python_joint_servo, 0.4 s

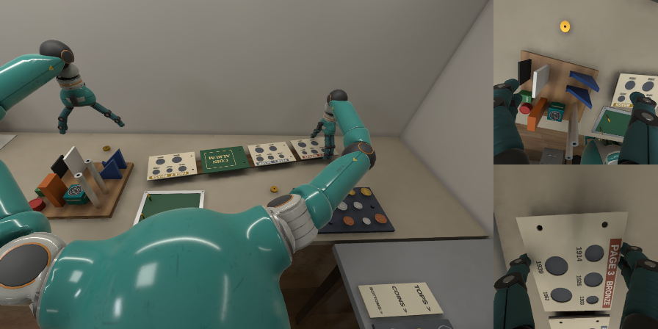R joints 76 88 -34 56 -94 98 -11, 518 -617 36, -1 0 -100, -100 2 1, 126, tips 0 -75 145, 12 69 147, -12 68 147. L joints 136 66 -87 68 -71 101 -57, 608 261 189, 0 0 -100, 0 -100 0, 126, tips 0 88 137, 12 -87 138, -12 -87 138. Torso joints 353. Base. Camera -146 -48 651, 69 -23 -68, -27 -96 6
right.servo_j([1.319, 1.535, -0.600, 0.973, -1.643, 1.715, -0.194])
right.gripper.move(0.126)
right.move_thumb(0.000, -0.075, 0.145)
right.move_index(0.012, 0.069, 0.147)
right.move_middle(-0.012, 0.068, 0.147)
left.servo_j([2.367, 1.144, -1.526, 1.186, -1.246, 1.762, -1.002])
left.gripper.move(0.126)
left.move_thumb(0.000, 0.088, 0.137)
left.move_index(0.012, -0.087, 0.138)
left.move_middle(-0.012, -0.087, 0.138)
torso.move(0.353)
base.move(0.000, 0.000, 0.000)

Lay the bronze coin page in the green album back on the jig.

right.servo_j([1.329, 1.564, -0.589, 1.037, -1.625, 1.751, -0.189])
right.gripper.move(0.112)
right.move_thumb(0.000, -0.045, 0.152)
right.move_index(0.012, 0.046, 0.150)
right.move_middle(-0.012, 0.046, 0.150)
left.servo_j([2.367, 1.145, -1.526, 1.188, -1.246, 1.762, -1.002])
left.move_index(0.012, -0.088, 0.138)
left.move_middle(-0.012, -0.087, 0.139)
